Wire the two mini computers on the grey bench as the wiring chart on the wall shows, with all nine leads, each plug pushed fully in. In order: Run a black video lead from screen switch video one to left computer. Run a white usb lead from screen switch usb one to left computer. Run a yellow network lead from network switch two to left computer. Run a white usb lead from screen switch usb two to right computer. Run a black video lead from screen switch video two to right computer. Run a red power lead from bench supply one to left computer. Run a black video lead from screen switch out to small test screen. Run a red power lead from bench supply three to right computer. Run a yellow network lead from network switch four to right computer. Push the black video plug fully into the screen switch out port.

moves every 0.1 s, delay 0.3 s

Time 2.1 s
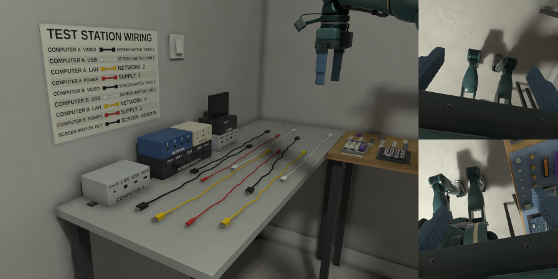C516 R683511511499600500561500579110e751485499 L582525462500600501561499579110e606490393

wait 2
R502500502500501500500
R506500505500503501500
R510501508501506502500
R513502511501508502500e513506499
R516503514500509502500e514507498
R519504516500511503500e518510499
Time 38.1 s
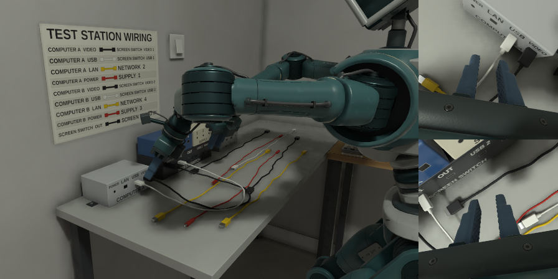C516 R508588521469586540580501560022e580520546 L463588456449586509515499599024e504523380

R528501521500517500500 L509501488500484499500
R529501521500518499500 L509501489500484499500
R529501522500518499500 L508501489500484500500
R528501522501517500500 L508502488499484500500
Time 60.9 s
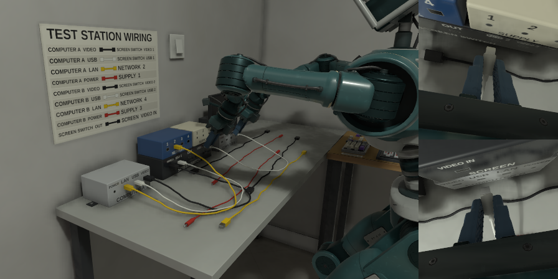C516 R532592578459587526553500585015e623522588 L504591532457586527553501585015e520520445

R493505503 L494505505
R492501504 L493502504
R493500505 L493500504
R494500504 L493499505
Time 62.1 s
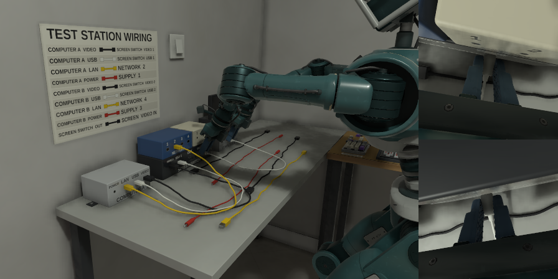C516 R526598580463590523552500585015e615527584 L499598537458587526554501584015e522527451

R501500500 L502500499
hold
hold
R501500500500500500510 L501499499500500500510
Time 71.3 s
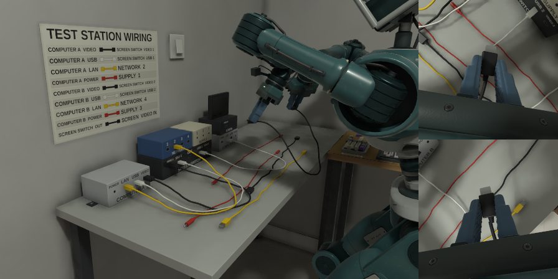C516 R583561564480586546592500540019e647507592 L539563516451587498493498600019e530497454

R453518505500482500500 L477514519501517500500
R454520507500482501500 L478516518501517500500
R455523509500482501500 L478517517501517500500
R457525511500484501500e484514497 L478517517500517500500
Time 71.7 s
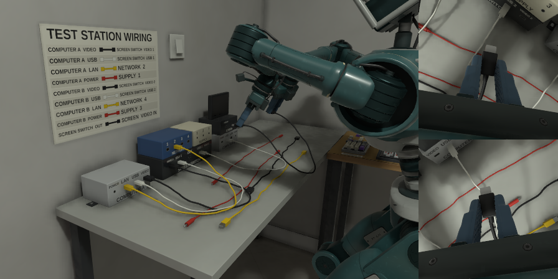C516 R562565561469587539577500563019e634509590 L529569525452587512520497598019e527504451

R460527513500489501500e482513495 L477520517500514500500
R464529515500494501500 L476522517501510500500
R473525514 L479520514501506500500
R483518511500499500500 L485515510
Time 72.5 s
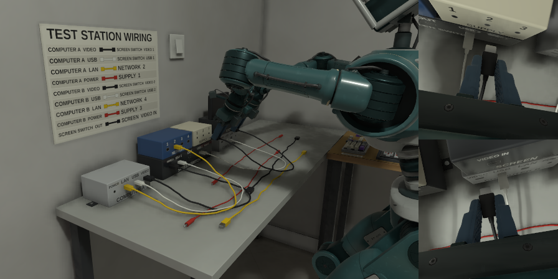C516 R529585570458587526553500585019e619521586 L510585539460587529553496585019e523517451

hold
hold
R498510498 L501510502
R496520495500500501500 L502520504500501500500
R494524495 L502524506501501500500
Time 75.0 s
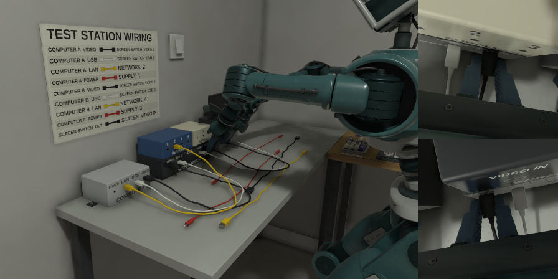C516 R520598571456586527553500585019e611529582 L505598546460586531554495584019e525527457

R501500500500500500510 L500500499500500500510
hold
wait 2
R501498500 L501498500
R506490498 L505490496
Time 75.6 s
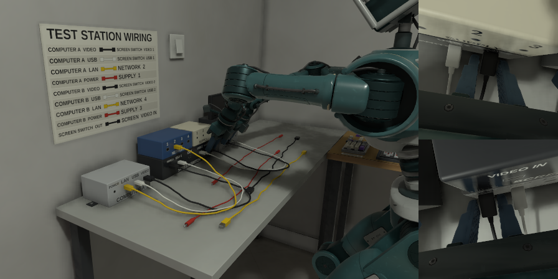C516 R520598571456586527553500585029e612529582 L505598545460586531554495584029e525527457

R513481498 L509483491500499500500
R523478503500504499500 L510483489500493500500
R529480511500509499490 L509488489499487500490
R529487517499513500500 L508492489499484500500
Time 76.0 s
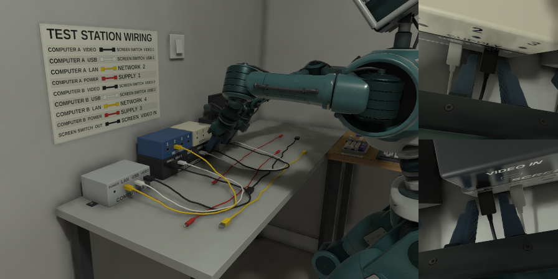C516 R522597571456586527553500585029e613528583 L506596545460586531554495584029e524525456

R527494520499516500500 L507493488499482500500
R525499521500518499500e512495505 L507494487499482500500
R524501522500518499500 L506496486500483500500
R523501522500518500500 L506497486500483500500
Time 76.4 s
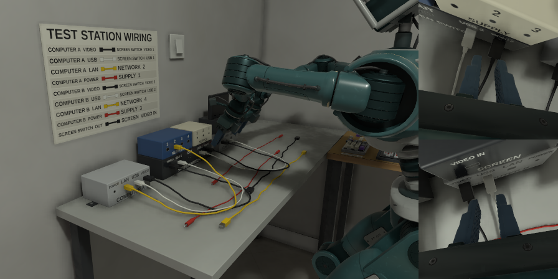C516 R533588575460586532563501578019e622523588 L510590540455586523539495592019e525521456

R524501523500518500500 L507498486499483500500
R524501523500518500500 L507499485499483500500
R524501522500519499500 L506500485499483500500
R524501522500519499500 L505501485499483500500
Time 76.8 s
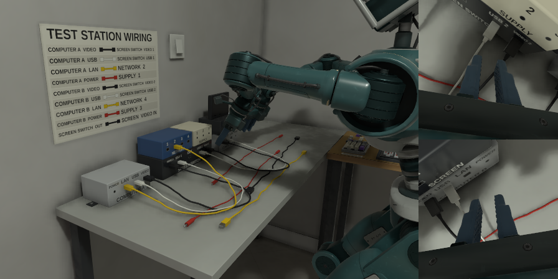C516 R544588585470586541582501558019e628522590 L513588533451587510513496599019e526519457

R524501522500518500500 L505501485499483500500
R524501522500518500500 L506501485499483500500
R523501522500518499500 L506501485499483500500
R523500522500518499500 L505502485499483500500
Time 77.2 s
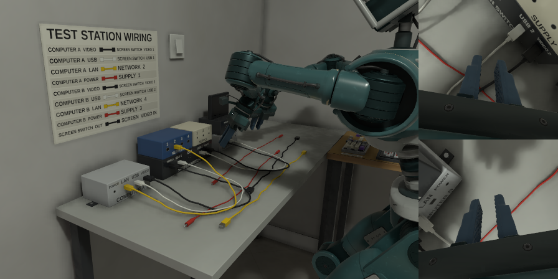C516 R555588595483586548595501532019e633522592 L516588527450587496487497599019e527519459

R524500522500518500500 L505502485499483500500
R524501522500518500500 L505502485500483499500
R524501522500518500500e510499502 L505503485500483500500
R523501522500518499500e507498501 L504505485499483500500
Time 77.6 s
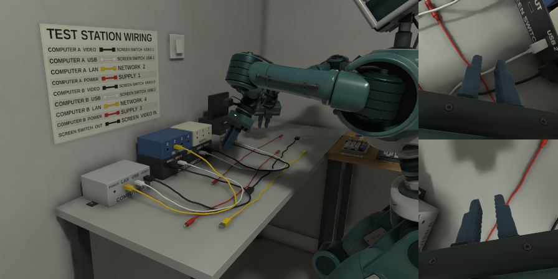C516 R566589604497587550600500505019e638523593 L518589520453587482461498592019e527520460

R524501523500518499500 L504505485499483500500
R524503522500518500500 L503506485499483500500
R522504522500518500500 L502507486499483500500
R521509522500518500500 L500509487499483500500
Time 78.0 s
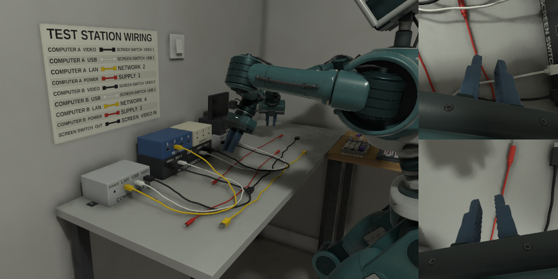C516 R575589613509587549598501480019e643523594 L520590514459587472441498581019e526521459

R519513521500516500500 L499510488500484499500
R515515517500510500500 L498511490500489500500
R511515513 L498512492500494500500
R506509507 L498507496
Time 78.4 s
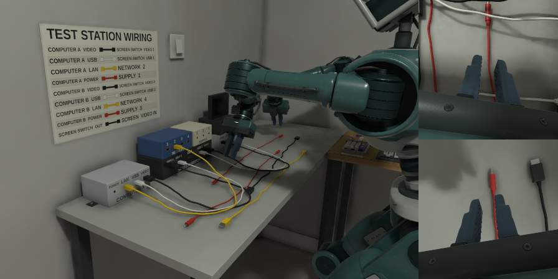C516 R585591623523587544589500454019e646525594 L521593508468586461422500562019e526525458

R501503502
hold
hold
hold
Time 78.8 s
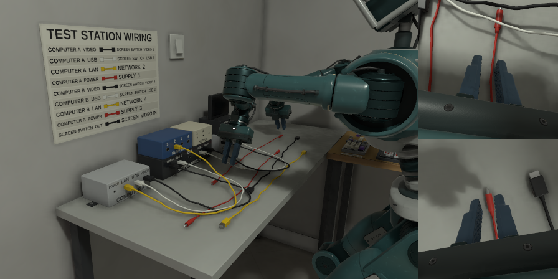C516 R592597630528587541582500443019e647528595 L520598504475587457413500550019e525527457

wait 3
R499500499
hold
R500500500
hold
R501504501
R502512503
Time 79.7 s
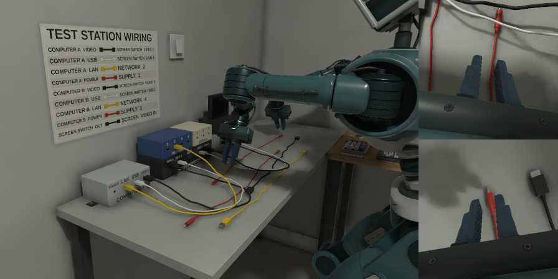C516 R591597630528587541582500443019e646528595 L520597504475587457413500550019e525527457

R502517503501500499500
R501519502
R501516501
R501512500
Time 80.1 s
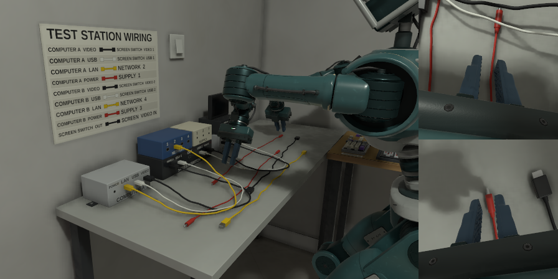C516 R592601631528587541582500443019e646529595 L520597504475587457413500550019e525527457

R500507500
hold
hold
R500501500499500500481 L500501500
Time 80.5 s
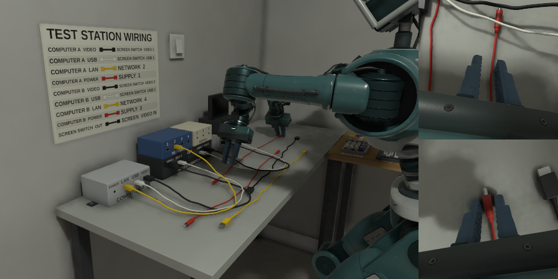C516 R592607631529586542582500443019e645531594 L520597504475587457414500550019e525527457

hold
hold
hold
hold
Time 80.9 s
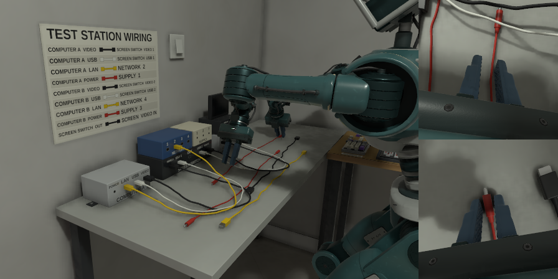C516 R592607631529586541582500443013e644532594 L520598504475587457413500550019e525527457

hold
R504494506
R508487514
R513488526
R518494533
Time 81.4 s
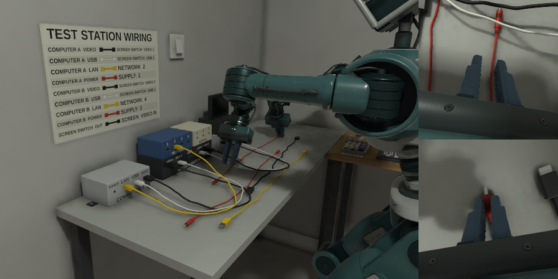C516 R592607631529586541582500443009e644532594 L520598504475587457413500550019e525527456

R516499529
R512500521501500500500
R506499510
hold
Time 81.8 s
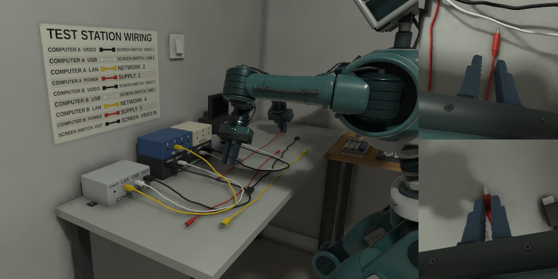C516 R598603641529587541582499443009e648530595 L520598504475587457413500550019e525527456

hold
hold
L495507500500499500500
L491514500
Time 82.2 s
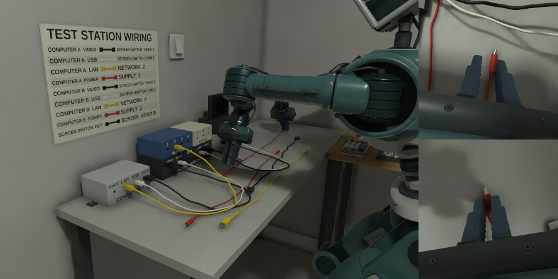C516 R601603647529586541582500443009e650531595 L520598504475587457413500550019e525527456

L492518500
L495517500
R500500501 L498514500
L500510500
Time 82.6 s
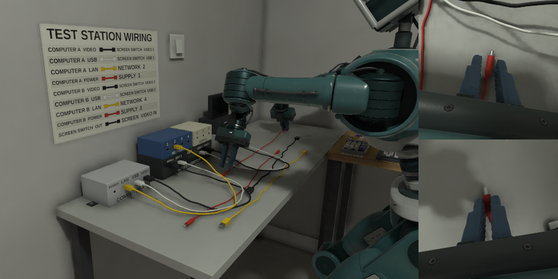C516 R601603646529586541582500443009e650531595 L518602504476587456413500549019e525529457

L500506500
L500502500
hold
L500502500500500500481
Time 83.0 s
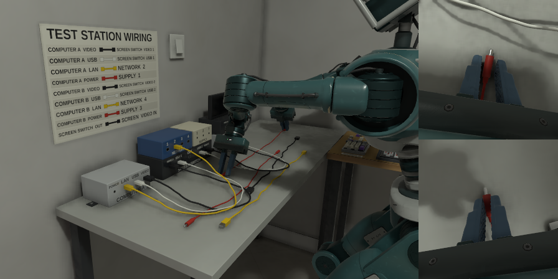C516 R601603647529586541582500443009e650531595 L517607504475586456413500549019e525533458

hold
hold
hold
hold
hold
